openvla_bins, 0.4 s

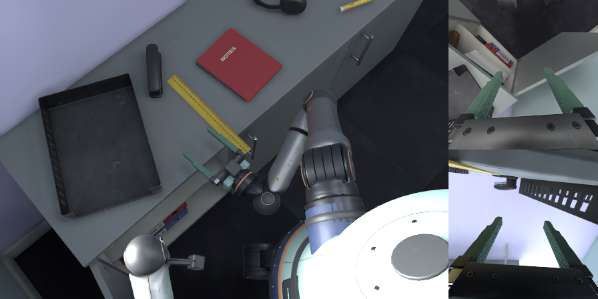R -63 -16 1167, -74 -63 24, -67 70 -24, 80. L -130 260 958, 0 37 93, 8 93 -37, 80. Camera 1891, 0 -37 -93

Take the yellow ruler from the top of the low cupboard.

187 126 165 113 141 136 255 128 128 128 128 128 128 255
